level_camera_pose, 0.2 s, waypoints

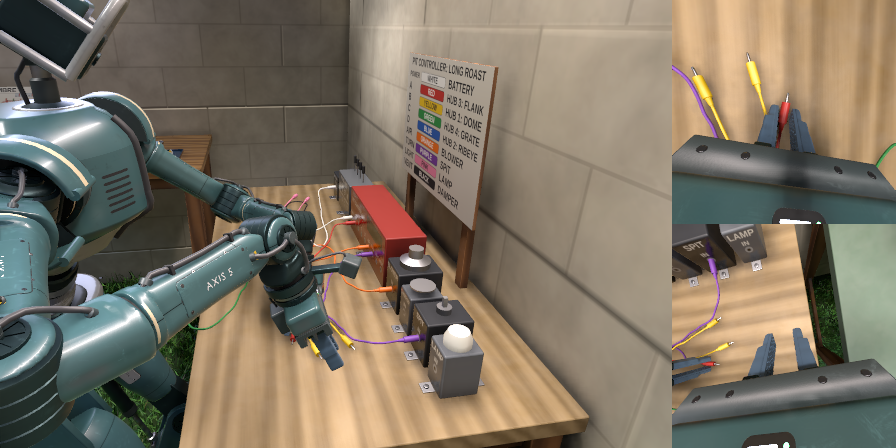R -2 441 540, 40 91 8, 20 0 -98, 26. L -78 562 758, -2 91 -41, -100 1 7, 17. Base. Camera 579, 0 40 92, 100 -1 0
R500610385540591508520500402026 L480641440498591459400501507017 B500500500

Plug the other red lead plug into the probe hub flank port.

L480640440498591459400501507001
